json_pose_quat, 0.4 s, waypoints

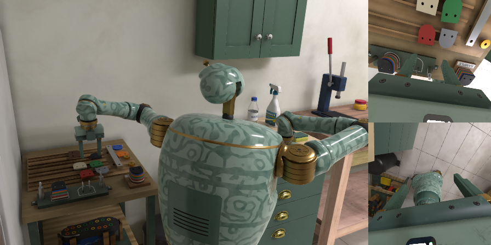R 432 -129 936, 0 0 -100, 0 -100 0, 110. L 23 565 990, 1 2 -100, 82 -58 -1, 58. Base. Camera -859 -369 1564, 83 46 -33, 49 -87 2
{"right": {"position": [0.432, -0.129, 0.936], "rotation": [0.000, 1.000, 0.000, 0.000], "gripper": 0.110}, "left": {"position": [0.023, 0.565, 0.990], "rotation": [0.007, -0.888, -0.460, -0.007], "gripper": 0.058}, "base": [0.000, 0.000, 0.000]}

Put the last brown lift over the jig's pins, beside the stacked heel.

{"left": {"position": [0.078, 0.670, 0.960], "rotation": [0.029, -0.888, -0.456, -0.049], "gripper": 0.070}}
